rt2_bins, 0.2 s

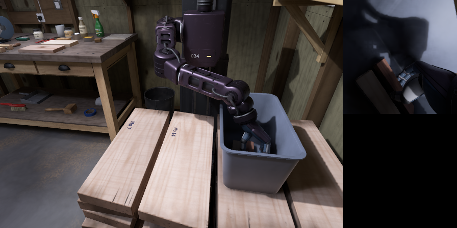R 551 185 819, 31 -17 -93, 3 99 -17, 23, tips 13 18 105, 18 54 106, 4 54 105, -11 50 102, -24 49 92. Camera 1044 52 1262, -83 -18 -53, -19 98 -3

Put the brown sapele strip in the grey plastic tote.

0 128 128 128 128 128 128 231 128 128 128 128 128 128 128 128 128 128 128 128 128 128 128
